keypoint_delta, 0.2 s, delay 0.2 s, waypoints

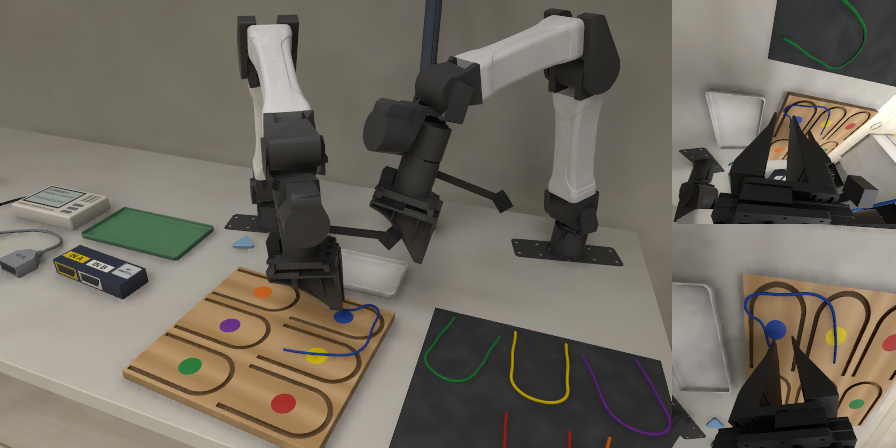R 7 464 591, 11 99 -4, -12 -3 -99, 20. L 133 411 637, -24 96 -13, -30 -21 -93, 20. Camera 522, 0 49 87, 100 0 0

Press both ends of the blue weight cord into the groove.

R449500450505499500499501500 L412527468517511523515501525
